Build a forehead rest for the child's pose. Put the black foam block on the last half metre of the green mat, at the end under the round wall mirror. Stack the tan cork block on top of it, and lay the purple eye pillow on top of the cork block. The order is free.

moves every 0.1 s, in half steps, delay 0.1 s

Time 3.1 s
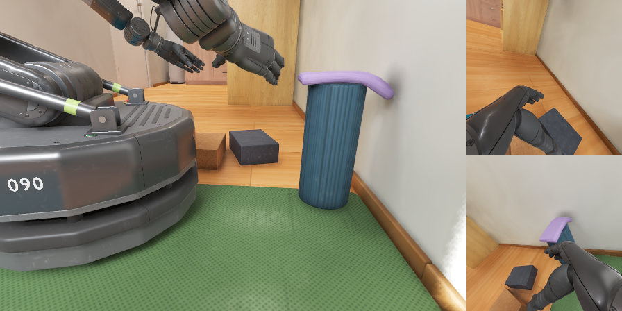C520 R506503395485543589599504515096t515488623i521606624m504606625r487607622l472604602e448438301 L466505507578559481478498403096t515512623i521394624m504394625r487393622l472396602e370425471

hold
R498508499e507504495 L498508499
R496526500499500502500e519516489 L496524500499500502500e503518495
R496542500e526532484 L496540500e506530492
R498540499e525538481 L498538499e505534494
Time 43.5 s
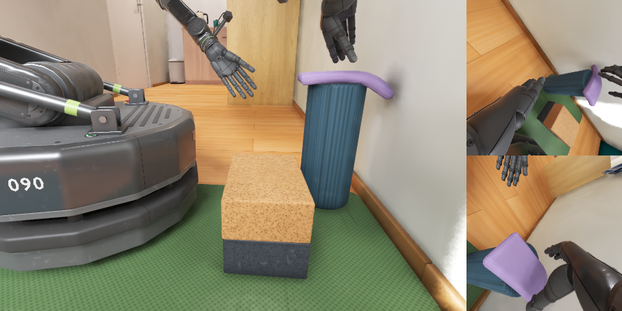C520 R564501410544589495510500600096t515488623i521606624m504607625r488607622l472604602e518431318 L501508454519525405438429468030t556396575i527357597m505346602r482356598l461377586e427432531

R508534497
R507532499
R508530497
R503518499
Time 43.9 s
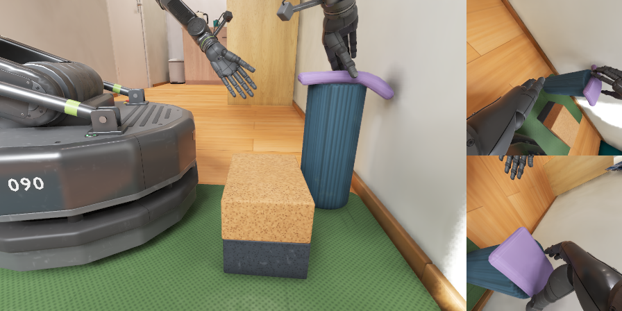C520 R566509410544589495511500599096t515488623i521606624m504607625r488607622l472604602e517434321 L501508454519525405438429468030t556396575i527357597m505346602r482356598l461377586e427432531

hold
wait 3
Rt500502501i500498501m500497500r500497500l500498501
Rt500508501i500492501m500491500r500492500l500494503
Rt500511501i500489501m500488500r500488500l500492504
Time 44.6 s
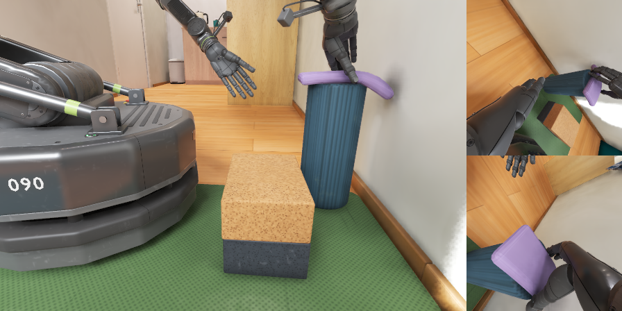C520 R566510410545589495511500599096t515489623i521604625m504605625r488605622l472603603e517434321 L501508454519525405438429468030t556396575i527357597m505346602r482356598l461377586e427432531

Rt499512500i500487500m500488500r500489500
Rt499512500i500488500m500488500r500489500l500496502
Rt500513500i500487500m500488500r500489500l501494503
Rt500512500i501488500m500488500r500489500l501489503
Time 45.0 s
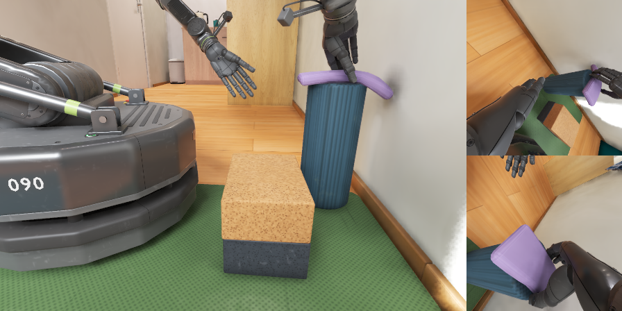C520 R566509410545589495511500599077t515501624i520593625m504593625r488592622l472596606e517434321 L501508454519525405438429468030t556396575i527357597m505346602r482356598l461377586e427432531

Rt500506500i501494500m500495500r500495500l500489502
Rt500505500i501494500m500495500r500496500
Rt500502500i500498500m500499499r500496500l500495500
Rt500507500i500495500m500498499
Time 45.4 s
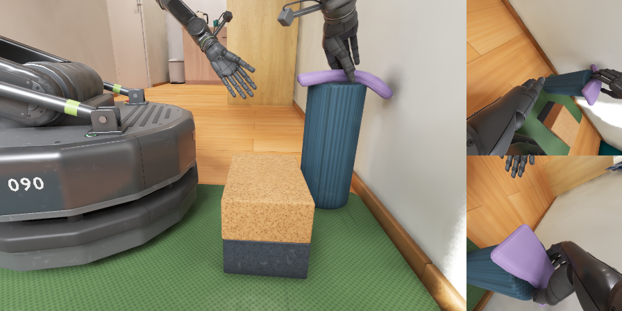C520 R566509410545589496511499599061t515509624i521586625m504585626r488583622l472584609e517434321 L501508454519525405438429468030t556396575i527357597m505346602r482356598l461377586e427432531

Rt500512499i500493500m500497499l500497500
Rt500513499i501492500m500496500r500498500
Rt500511499i501492500m500495500r500497500l500498500
Rt500509499i501492500m500494500r500496500l500497500
